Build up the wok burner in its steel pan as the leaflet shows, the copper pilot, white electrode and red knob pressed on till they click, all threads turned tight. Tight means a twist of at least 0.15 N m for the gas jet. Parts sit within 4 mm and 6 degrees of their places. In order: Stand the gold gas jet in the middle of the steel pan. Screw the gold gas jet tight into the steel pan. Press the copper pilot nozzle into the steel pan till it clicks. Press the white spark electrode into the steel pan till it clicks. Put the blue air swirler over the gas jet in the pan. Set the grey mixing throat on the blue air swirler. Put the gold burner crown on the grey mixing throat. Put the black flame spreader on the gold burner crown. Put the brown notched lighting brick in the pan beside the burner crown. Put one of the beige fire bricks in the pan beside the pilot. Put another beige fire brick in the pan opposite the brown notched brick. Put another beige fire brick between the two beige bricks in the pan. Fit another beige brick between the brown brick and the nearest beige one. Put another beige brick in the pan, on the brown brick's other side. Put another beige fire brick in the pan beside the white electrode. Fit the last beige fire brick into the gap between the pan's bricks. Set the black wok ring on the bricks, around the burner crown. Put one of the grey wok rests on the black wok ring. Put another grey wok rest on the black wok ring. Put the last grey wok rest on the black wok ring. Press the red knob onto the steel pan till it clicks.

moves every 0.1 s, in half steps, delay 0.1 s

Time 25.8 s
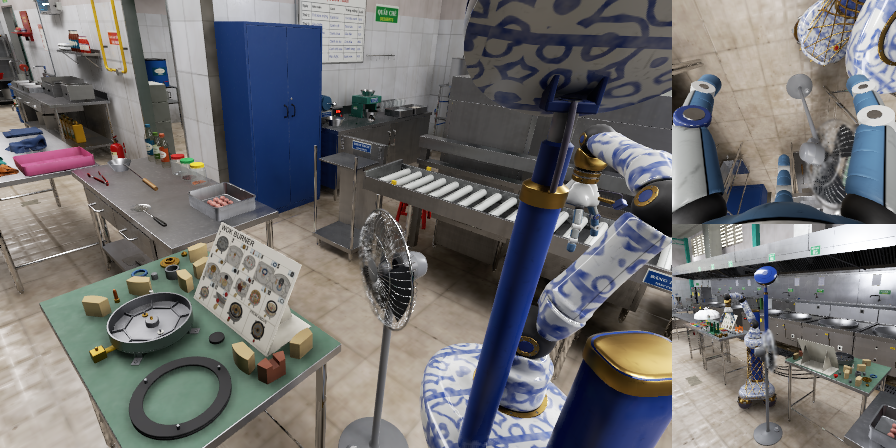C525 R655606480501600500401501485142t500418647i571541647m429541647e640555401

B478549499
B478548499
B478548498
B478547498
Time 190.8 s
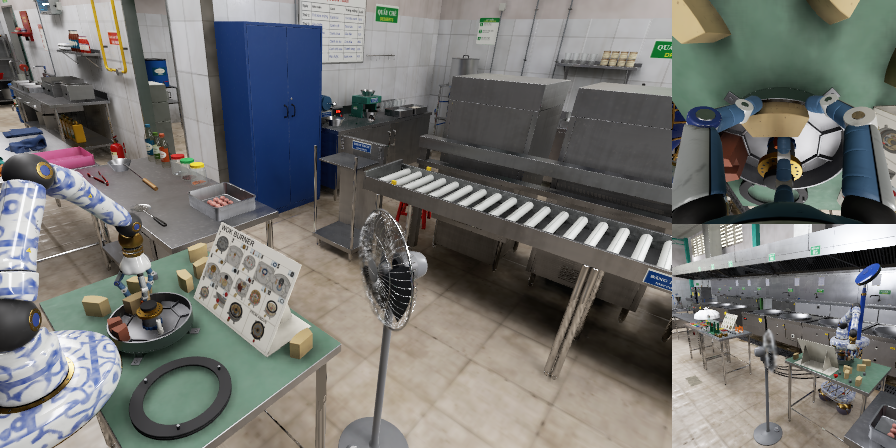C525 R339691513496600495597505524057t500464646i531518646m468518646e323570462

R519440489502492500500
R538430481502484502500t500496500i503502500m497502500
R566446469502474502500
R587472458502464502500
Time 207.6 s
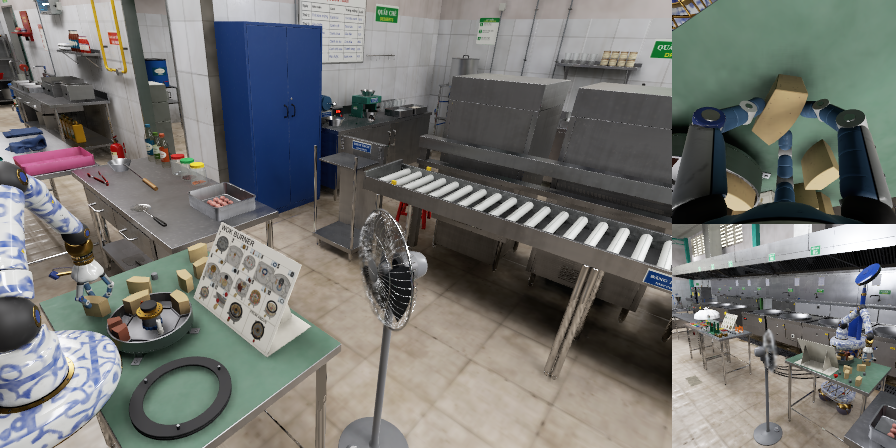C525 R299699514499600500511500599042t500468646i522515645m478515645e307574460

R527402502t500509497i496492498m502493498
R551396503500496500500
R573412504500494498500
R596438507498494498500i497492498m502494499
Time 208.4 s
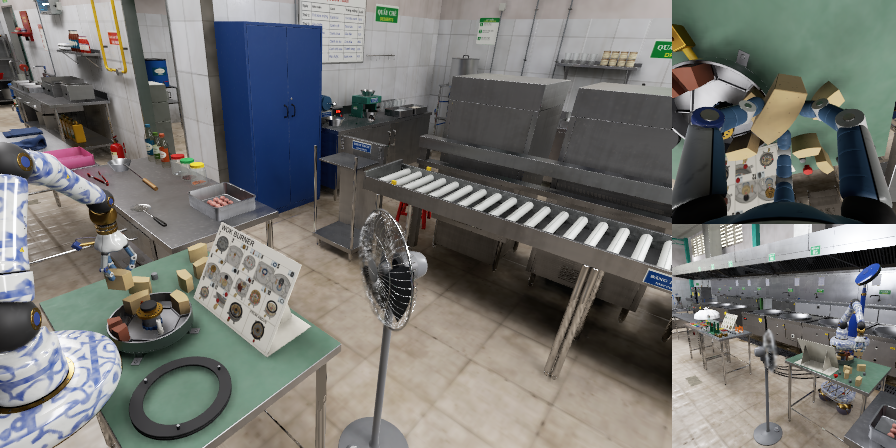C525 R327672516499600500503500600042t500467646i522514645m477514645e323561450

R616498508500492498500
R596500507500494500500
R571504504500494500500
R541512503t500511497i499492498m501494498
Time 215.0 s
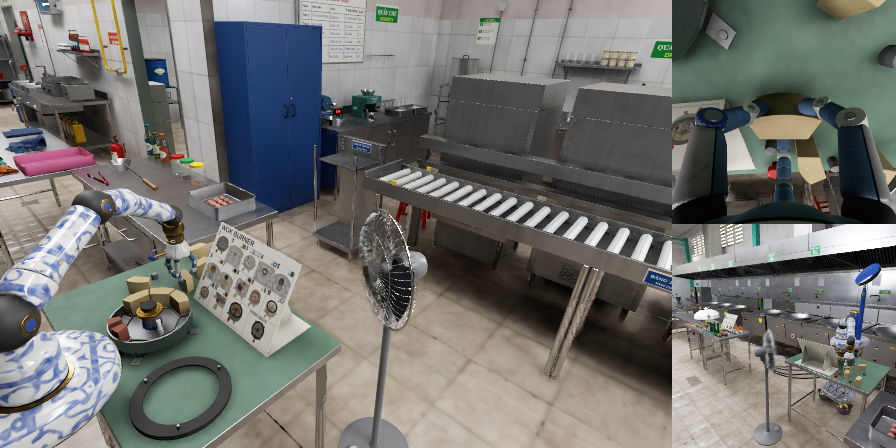C525 R358700553499600500477500597043t500472646i524512646m472516646e341600482

hold
R500494500t500506498i491500498
R500478500m511492496
R499456496
R494422487500504500500e485450478
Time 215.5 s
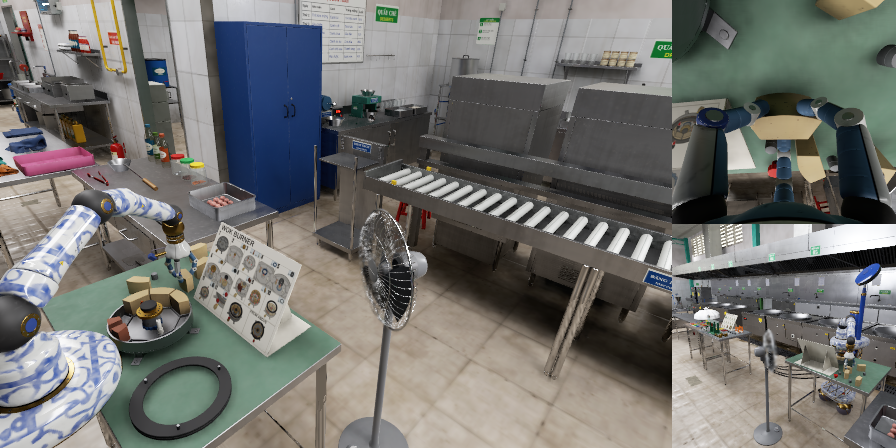C525 R358699553499600500477500597042t500472646i523512646m471516647e341599482

R488396473500508500500
R477394451500516500500
R468410430498522500500
R460440413498528500500i492500497
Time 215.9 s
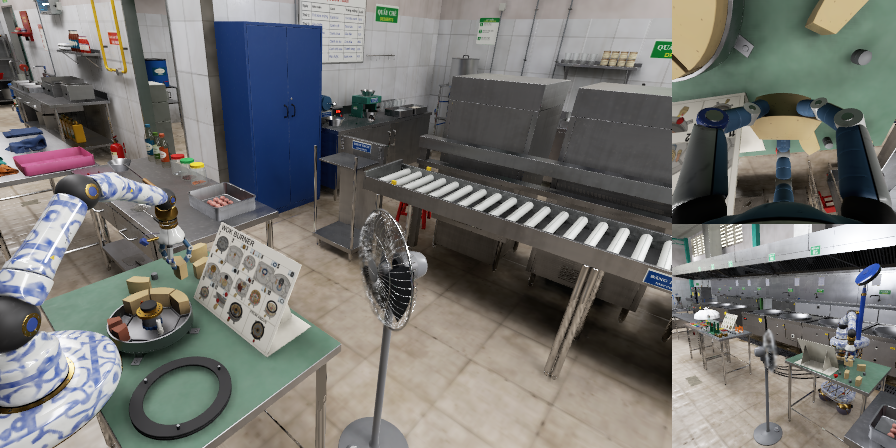C525 R356683549499600501481499598042t500472646i523512646m471516647e338584475

R454464401498534500500
R451484394498536500500
R451494392498534500500
R451498394498534500500
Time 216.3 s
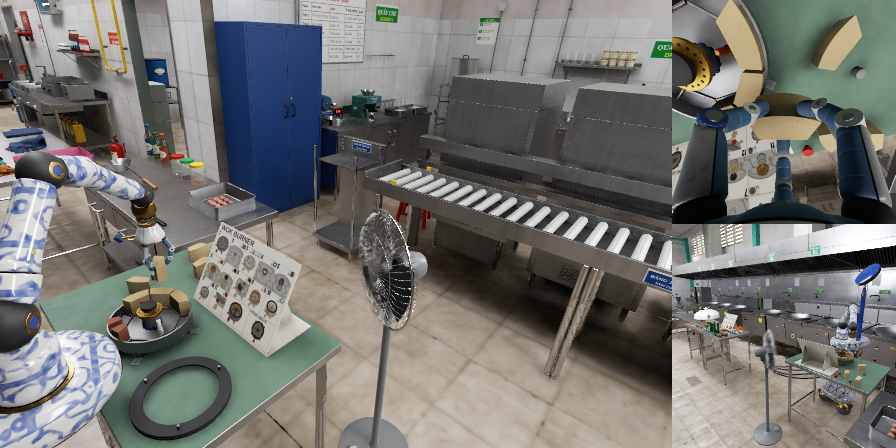C525 R347672528499600501506499600042t500472646i522513645m470516647e331567459

R449498394496536501500i493501498e470454429
R451498394496536501500e474460429
R452498396498534500500
R460500411498528500500
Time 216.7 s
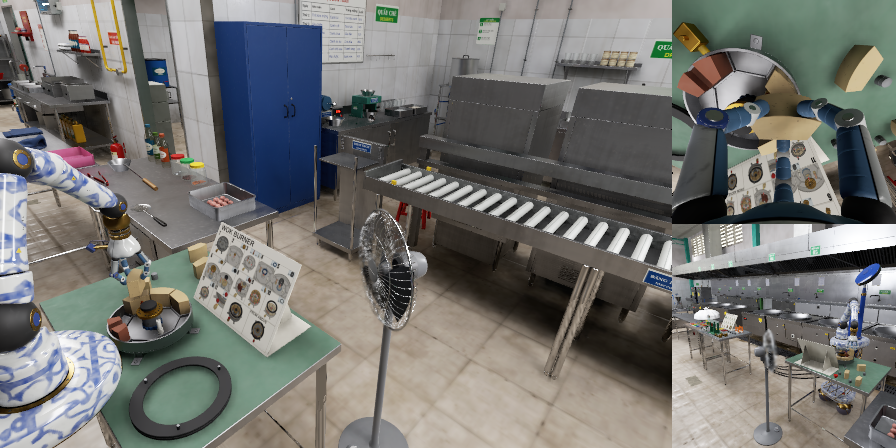C525 R336672506500600501531499595042t500472646i522513645m470516647e325557444

R469504432498522500500
R482514460498514500500
R492520483
R497514496
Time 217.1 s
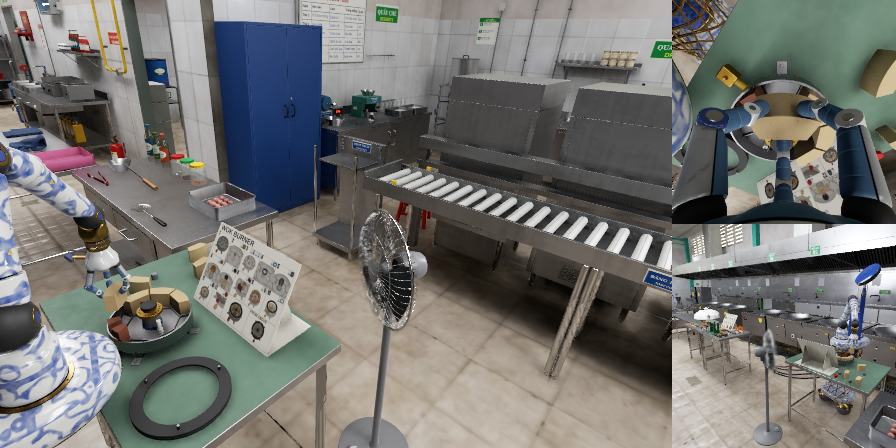C525 R330674492500600501546499589042t500473646i522513645m470516647e324552434

R500504500498500500500
Rt499505498i493501498m513493495
hold
hold
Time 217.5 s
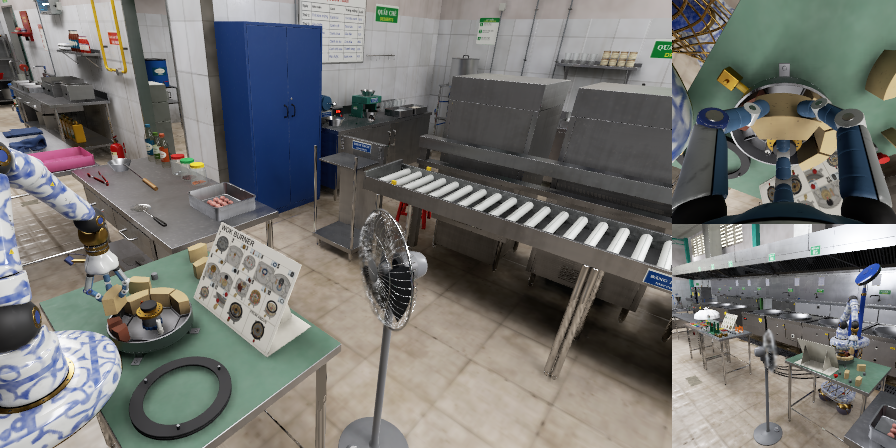C525 R330676491500600500546500589042t500473645i522513645m470516647e324553436

R500504500500496498500
R498512498501492496500
R498526498501492496500
R500540498
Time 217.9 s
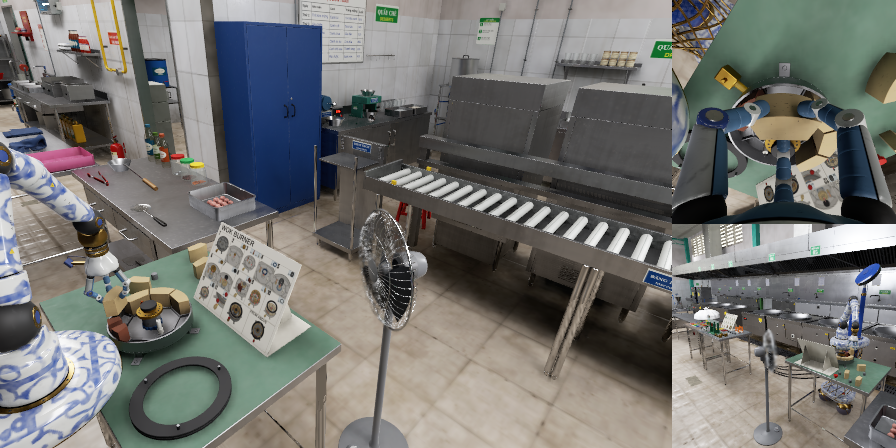C525 R329678491501600500543499590042t500473645i522513645m470516646e323554437

R500548500500500498500
R500548500
R500540500
R502528500
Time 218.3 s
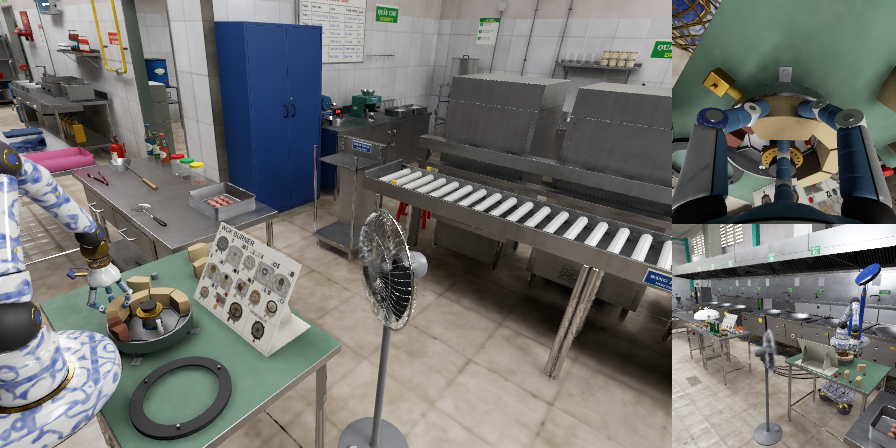C525 R329688491502600500543499590042t500473645i522514645m470516646e321558444

R502518500
R500514498
hold
hold
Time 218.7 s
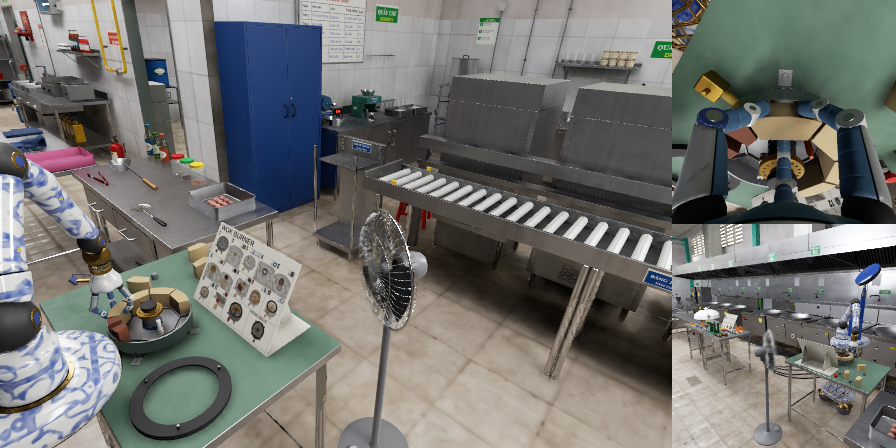C525 R329693491502600500543499590042t500473645i522514645m470517646e321560448

hold
R498498500t500502500i497500499m507496498
Rt500501500i499500500m501500500
Rt500499500i501501500m499500500
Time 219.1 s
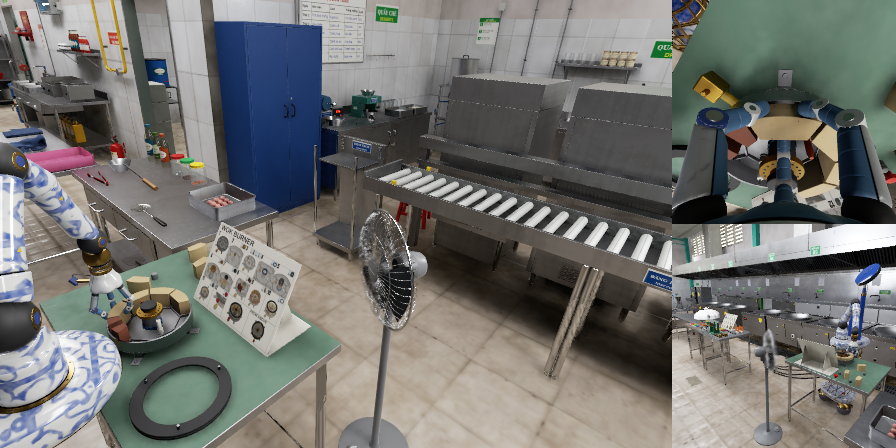C525 R329693491502600500543499590043t500473646i523514646m470517647e321560448

Rt500498500i501501500m499501500
Rt500498500i502502500m499501500
Rt500497500i503502500m498501500
Rt500497500i503502500m497501500
Rt500496500i505503500m499501500
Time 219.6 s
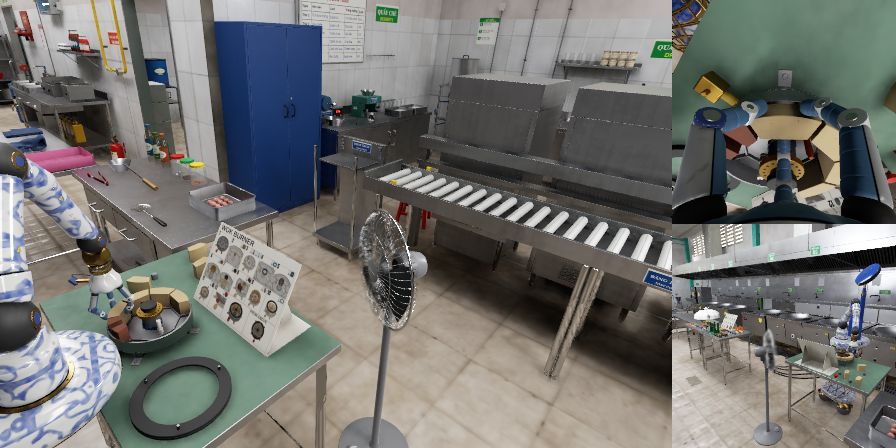C525 R329692491502600500543499590050t500469646i525515646m467519647e321560448

Rt500496501i505502501m501500500
Rt500497501m502499500
R500494498t500498501
R500474498t500498500
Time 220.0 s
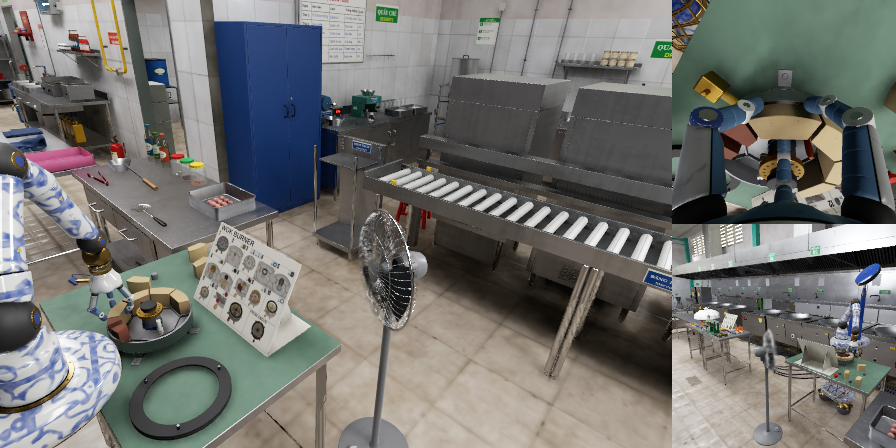C525 R329692491502600500543499590056t500465647i530518647m467519647e321560448

R500454500i501501500
R500448500
R500454500
R500472500
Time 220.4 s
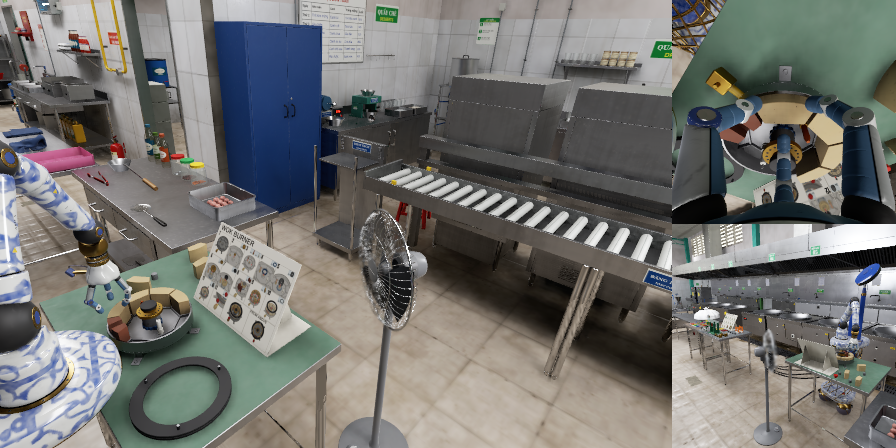C525 R329683491502600501543498590057t500463647i531518647m468518647e322556442

hold
hold
hold
hold
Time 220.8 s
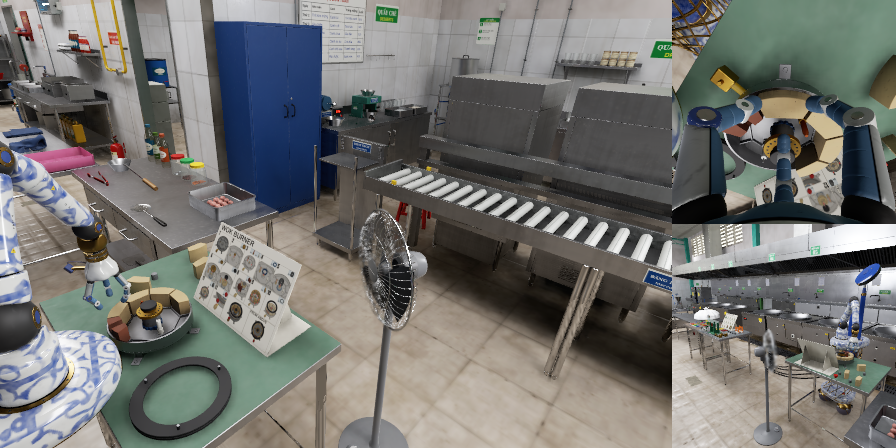C525 R329681491502600500543499590057t500463647i531518647m468518647e322555439

R500498500 B499503501
B497510503
B495517505
B493523508
B491529510
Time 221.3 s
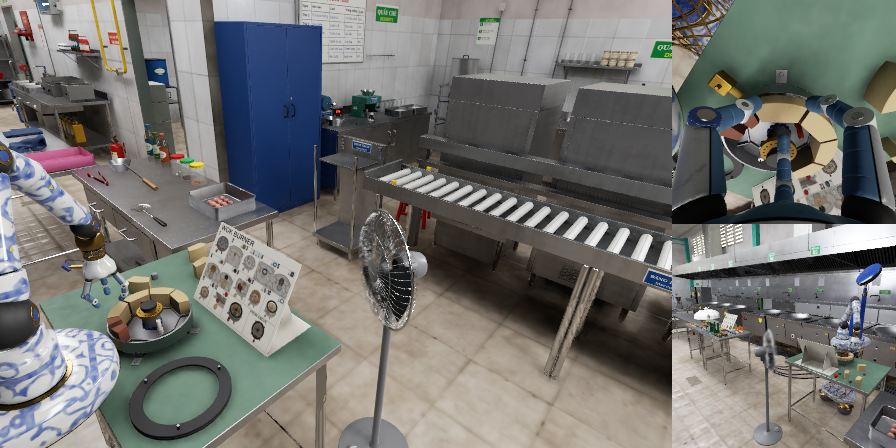C525 R327681493502600501542499591057t500463647i531518647m468518647e319555442

B490534512
B489537513
B488538513
B488538513
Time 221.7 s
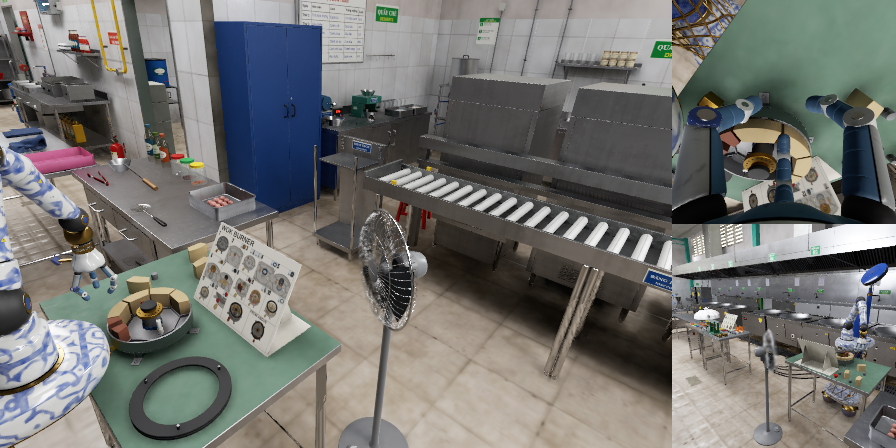C525 R311681502502600500539499592057t500463647i531518647m468518647e306555450

R500500500 B489537513
B490534512
B491531511
B492524509
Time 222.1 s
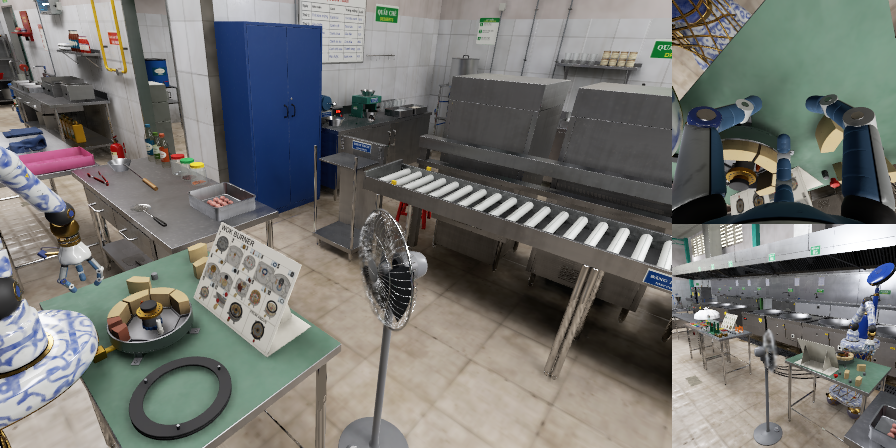C525 R295681512502600501535499594057t500463647i531518647m468518647e292555460

B494518506
B496511504
B499506503
B502506511
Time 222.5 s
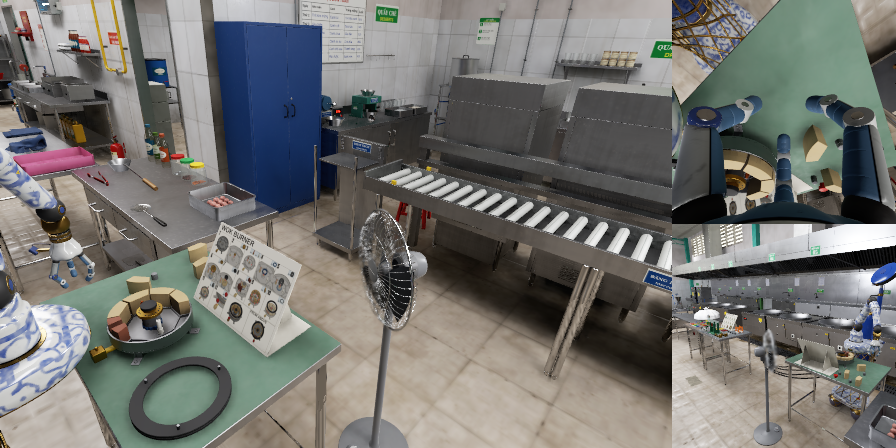C525 R286681517503600501534499594057t500463647i531518647m468518647e284555464

B504512526
B506519542
B508526555
B509530565
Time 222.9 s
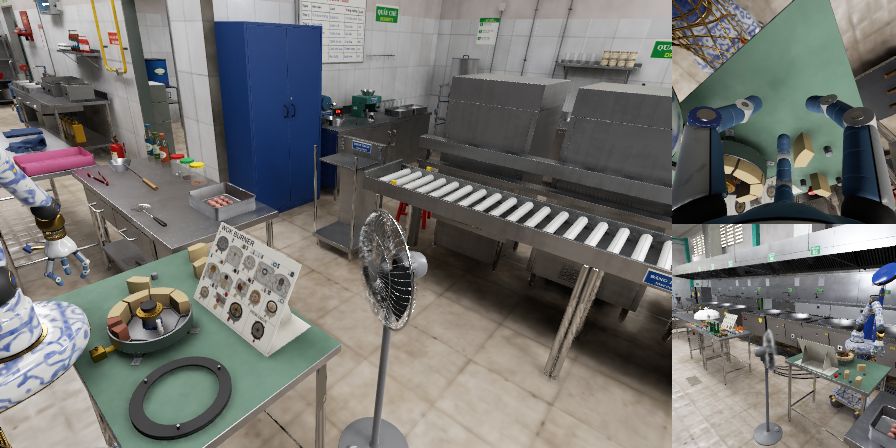C525 R277681521502600501527499596057t500463647i531518647m468518647e279555469

B510533571
B510533572
B510532569
B508528560
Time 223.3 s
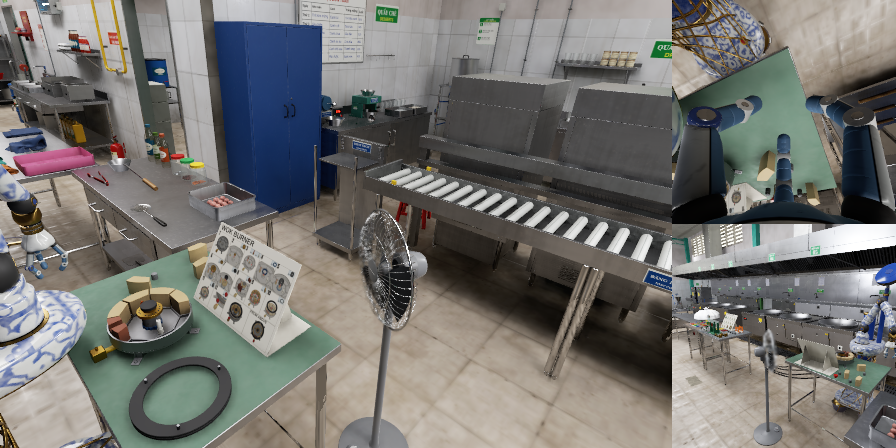C525 R252681529502600501507499600057t500463647i531518647m468518647e264555479

B507523548
B505516533
B503508516
hold
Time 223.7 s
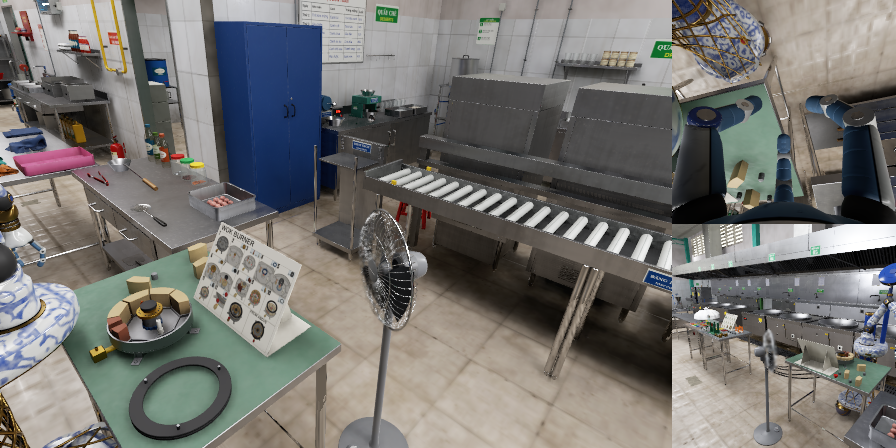C525 R232681532502600501493499600057t500463647i531518647m468518647e251555484

hold
hold
R502482500
R508466501500498500500
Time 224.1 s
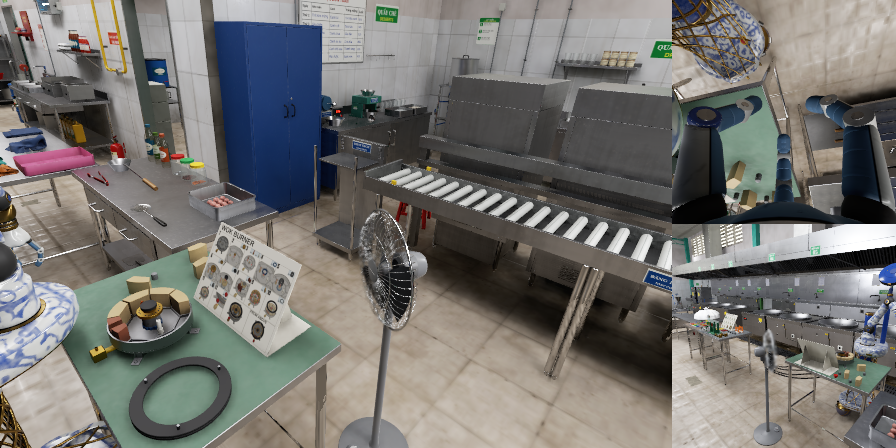C525 R231681532502600502492499600057t500463647i531518647m468518647e251555484

R531466502500490500500
R557476504500482500500t500497500i503501500m498502500
R584486509498476500500m497502500
R602496510498472500500i503501500
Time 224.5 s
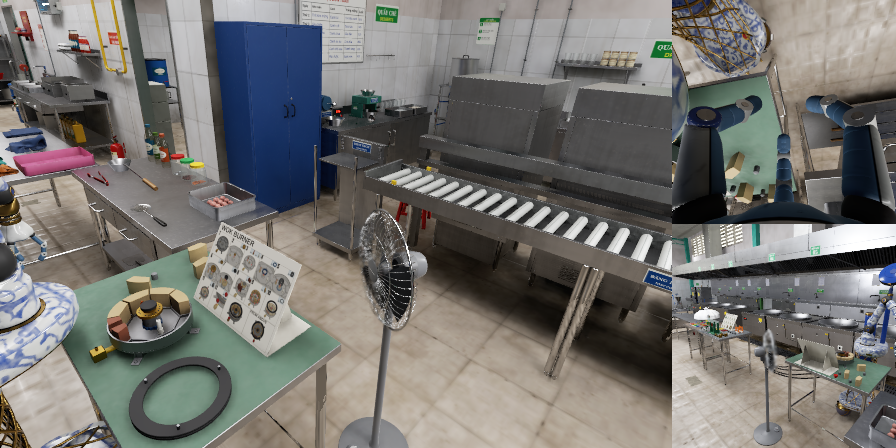C525 R238675533501600502485498599059t500463647i532519647m468518647e258552481

R610500509500470498500t500499500
R612500509500468498500
R610500509500468498500
R611500511498468498500
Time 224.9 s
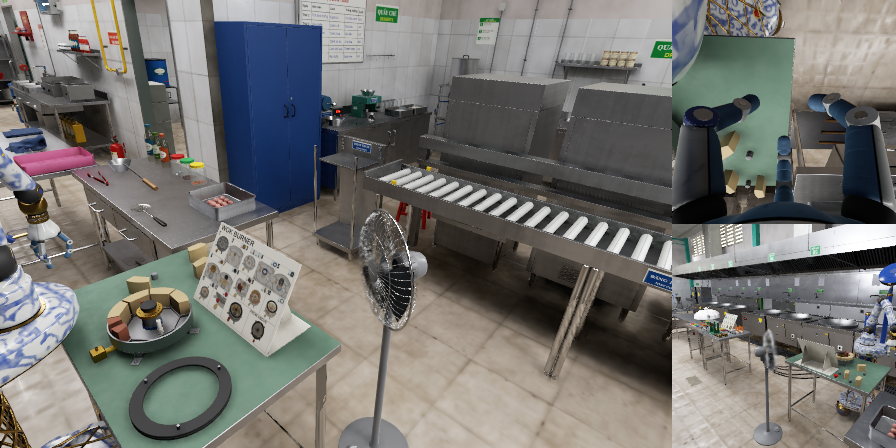C525 R257674535501600501467499594064t500460647i535520647m465520647e267550481

R611500511500468498500
R612500511500468498500
R612500511500468498500
R612500511500468498500
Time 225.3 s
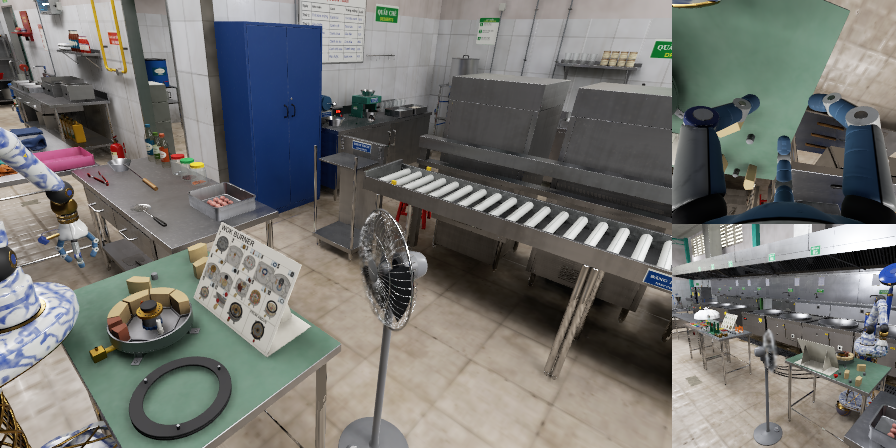C525 R283674537500600501444499583064t500460647i535520647m465520647e274550484

R612500511500468498500
R612502511500468498500e527514537
R609508511500468498500
R600518511500472498500
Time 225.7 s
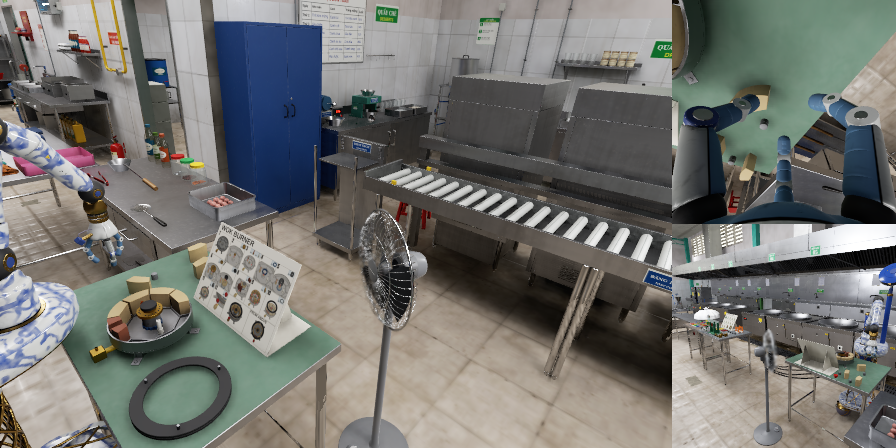C525 R304674539499600501428499569064t500460647i535520647m465520647e281552490

R578540508500478498500
R551560503500486498500
R523558503
R506542501
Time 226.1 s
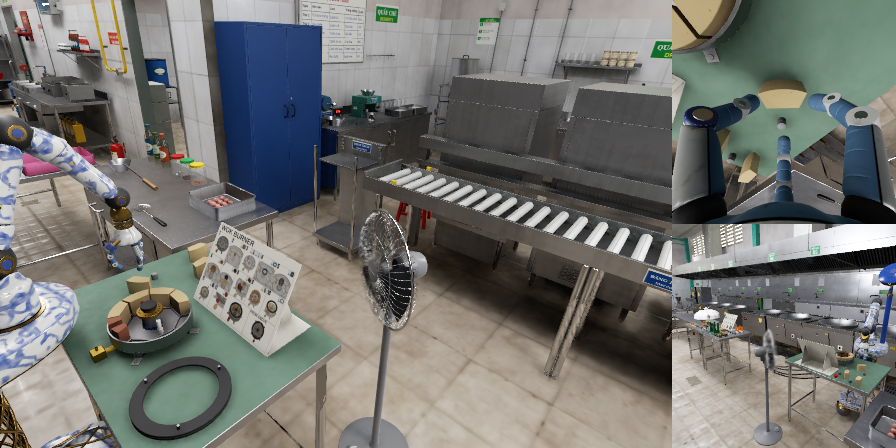C525 R323682541499600500416499554064t500460647i535520647m465520647e289557501

R500520500
hold
R500500500
hold
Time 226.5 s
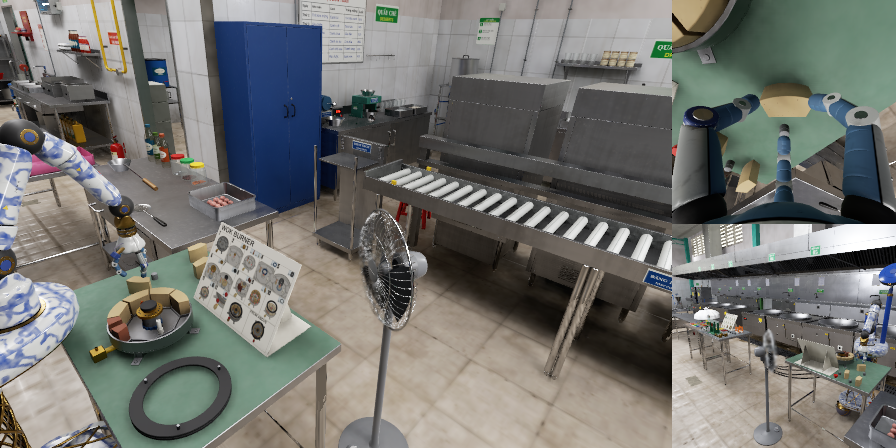C525 R324688541500600500416500554064t500460647i535520647m465520647e291560505

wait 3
R498500500
hold
R498500500
hold
hold
R496510501
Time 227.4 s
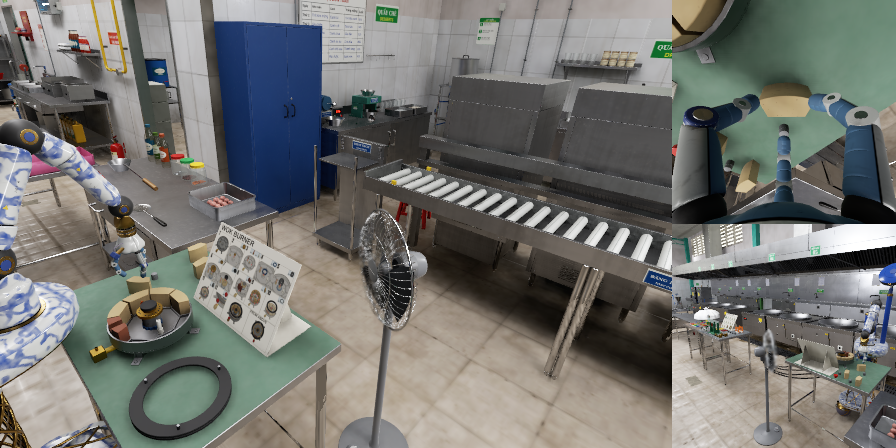C525 R323688541500600500416500554064t500460647i535520647m465520647e291560505

R494524503
R494542503
R496550503500498500500
R498542500
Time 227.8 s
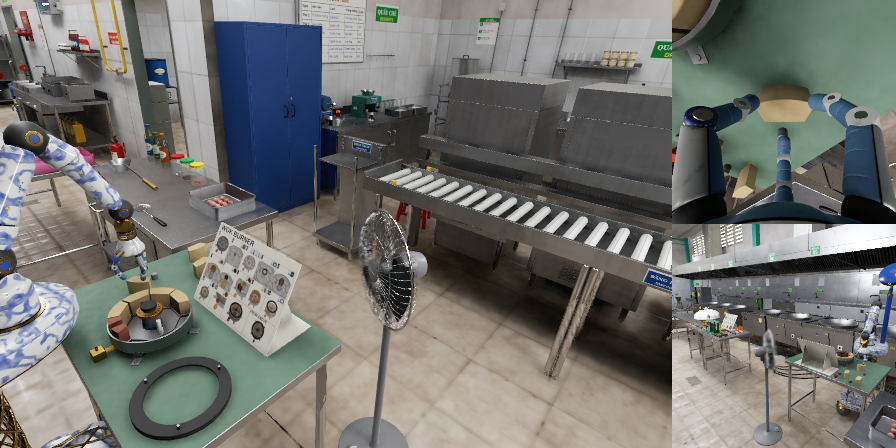C525 R323693542500600500416500554064t500460647i535520647m465520647e292562508

R500530498t500503500i497499500m503498500
R500516498t500505500i495498500m505497500
R500506500t500505500
Rt500505500i496497500m505497500
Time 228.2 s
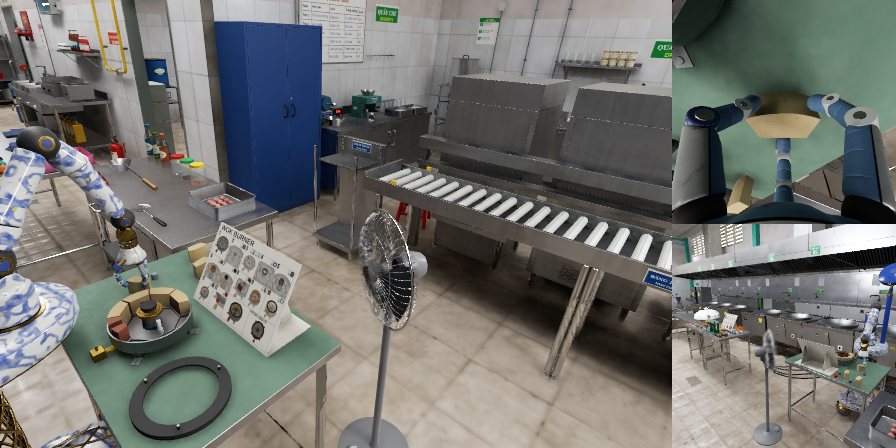C525 R322700542500600500415500553059t500463647i532519647m468519647e295566512

Rt500505500i496497500m505497500
Rt500505500i496497500m505497500
Rt500500501i495498500m501500500
Rt500499500i495498500
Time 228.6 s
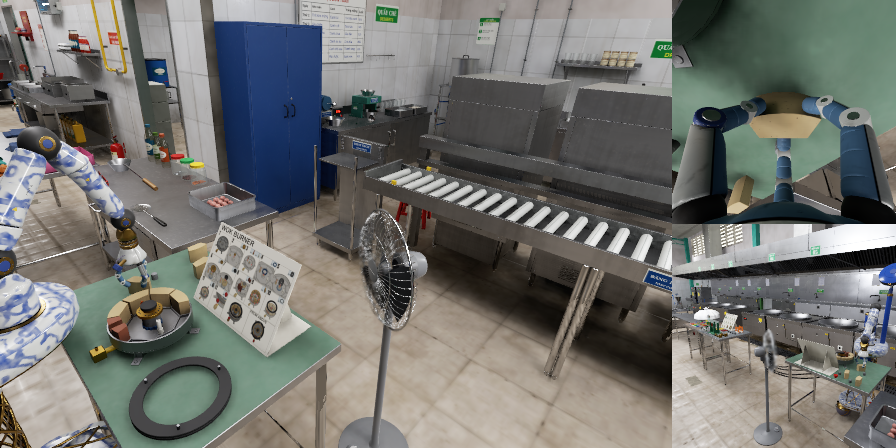C525 R322700542500600500415500553048t500468647i528516647m472516647e295566512

Rt500504499i496498499m506497498
Rt500508498i492496497m510494497
Rt500510497i489494495m514492495
hold
Ri490497496
R500496500i491499497
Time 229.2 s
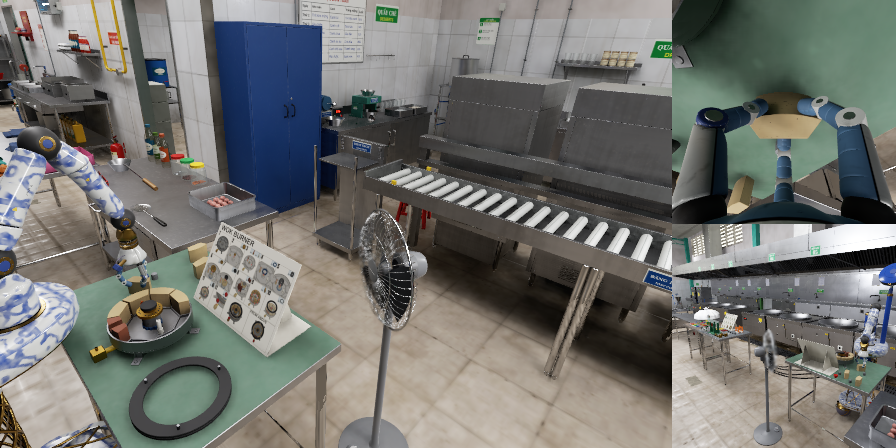C525 R322700542500600500415500553043t500471646i524511645m472516647e295566512

R500480498i491500498
R499454496m513491495
R503420490e467456450
R509392481e464446426
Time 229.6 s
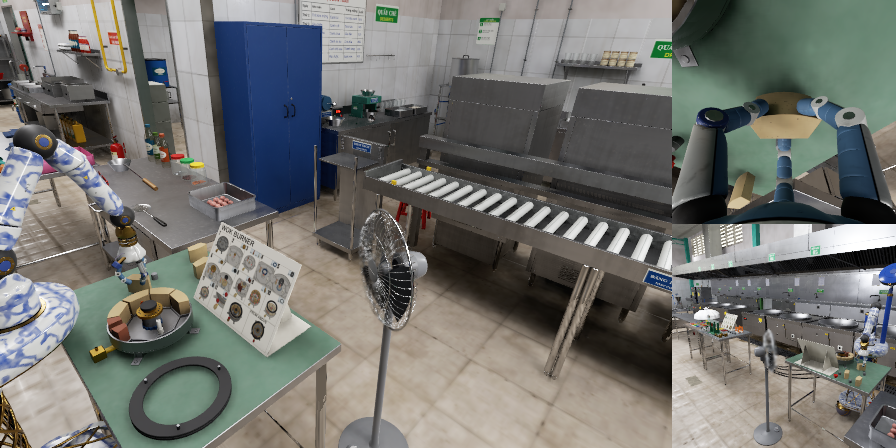C525 R322697542500600500415500553042t500471646i524511645m472517647e293564509

R519384459i491501498
R528394438500498500500
R537416416
R545438401498498500500
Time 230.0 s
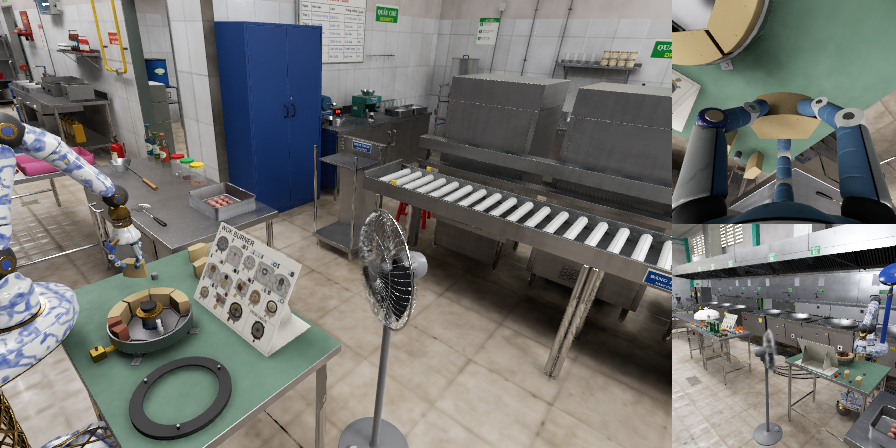C525 R326674534500600501415499553043t500472646i524512646m472517647e288552490

R551462388498496500500
R553482386498496500500
R553494384i491501498
R553498382498496500500
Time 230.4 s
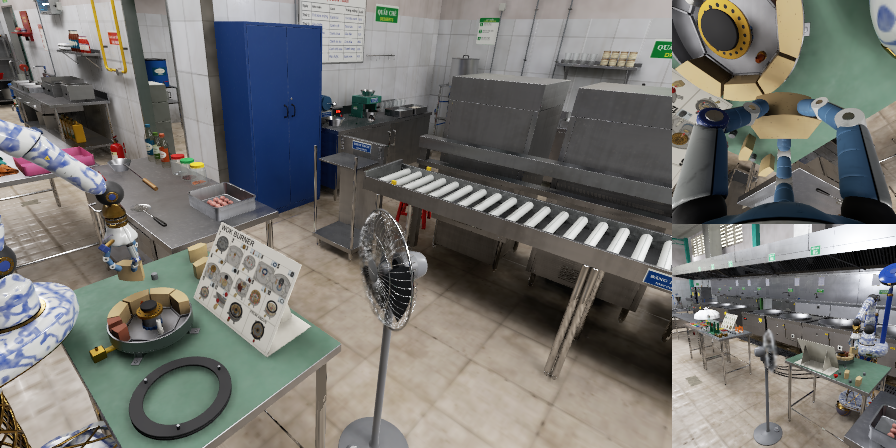C525 R336665512500600501414499551043t500472646i523513646m472517647e289548473

R554498380
R554498380498496498500
R553500382
R551506388496496499500
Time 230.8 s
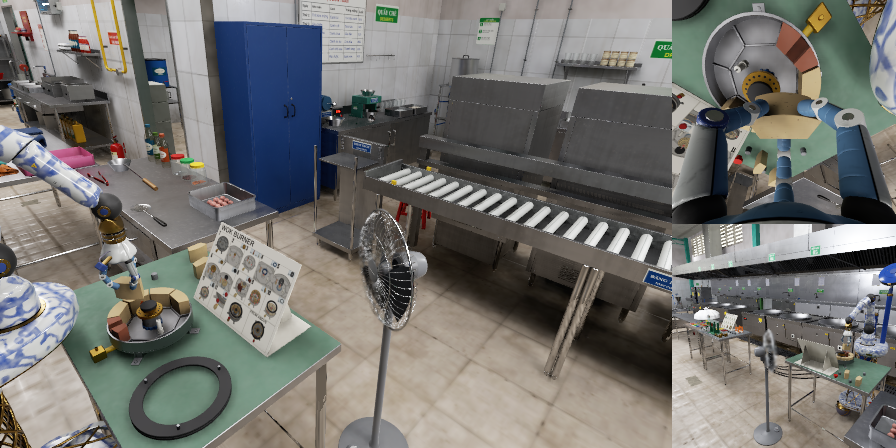C525 R347664487499600502413499549043t500472646i523513646m471517647e290547467

R542526409
R530546437
R517550463
R508540483
